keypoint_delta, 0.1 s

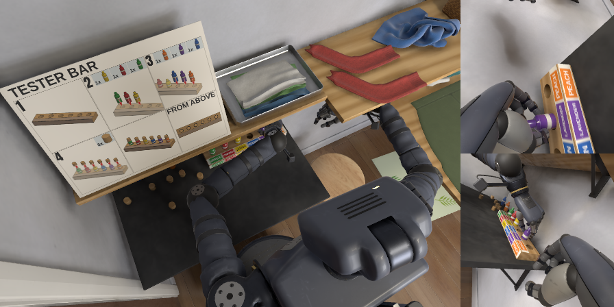R 357 1013 614, -51 85 -10, -86 -50 13, 10, tips 15 29 124, 15 65 125, 6 43 74, -10 40 66, -21 39 60. L 130 1028 605, -47 80 38, -61 2 -79, 12, tips 15 -27 124, 15 -64 125, 6 -45 62, -11 -43 56, -22 -42 51. Base. Camera 1085, 0 90 43, 100 0 0

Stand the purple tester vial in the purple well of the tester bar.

R500500500t500501500i500499500m500500499l500500500 L500501500497500496502500504t500503500i500497500m500500500r500501500l501501500 B500500500
